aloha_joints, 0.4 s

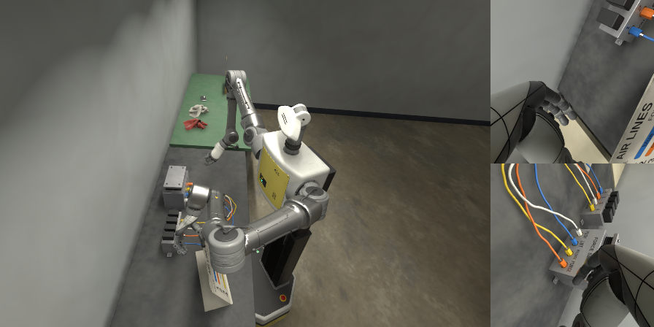R joints 28 118 -116 127 -78 -43 93, 224 -552 1051, 37 -61 -70, 67 70 -25, 42, tips 12 11 131, 16 91 132, 7 47 80, -11 44 71. L joints 94 34 -97 126 70 -99 75, 508 80 1154, -15 69 -71, -87 26 43, 64, tips 12 -11 134, 25 -91 136, 7 -91 135, -12 -92 131. Torso joints 915. Base. Camera 642 624 2108, -39 -65 -65, -90 43 10
[1.643, 0.598, -1.685, 2.197, 1.218, -1.720, 1.312, 0.62, 0.012, -0.011, 0.134, 0.025, -0.091, 0.136, 0.007, -0.091, 0.135, -0.012, -0.092, 0.131, 0.480, 2.068, -2.029, 2.216, -1.359, -0.746, 1.631, 0.40, 0.012, 0.011, 0.131, 0.016, 0.091, 0.132, 0.007, 0.047, 0.080, -0.011, 0.044, 0.071, 0.915, 0.000, 0.000, 0.000]

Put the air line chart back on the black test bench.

[1.643, 0.598, -1.686, 2.197, 1.217, -1.719, 1.311, 0.62, 0.012, -0.011, 0.134, 0.025, -0.091, 0.136, 0.006, -0.091, 0.135, -0.012, -0.092, 0.131, 0.470, 2.085, -2.029, 2.186, -1.384, -0.744, 1.688, 0.40, 0.013, 0.011, 0.131, 0.016, 0.091, 0.132, 0.007, 0.047, 0.079, -0.011, 0.044, 0.071, 0.915, 0.000, 0.000, 0.000]
